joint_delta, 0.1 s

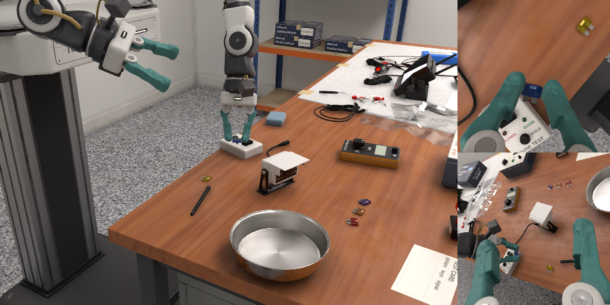R joints -1 22 -23 144 -63 -65 -138, 431 -170 263, 74 52 -42, 40 -85 -35, 72. L joints 6 54 19 110 18 9 -81, 443 46 68, 13 -31 -94, -92 -39 0, 18. Torso joints 697. Camera 867 -736 449, -45 79 -43, 87 50 0

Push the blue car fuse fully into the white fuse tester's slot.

R500499500500500501501500 L539515515463421593376499
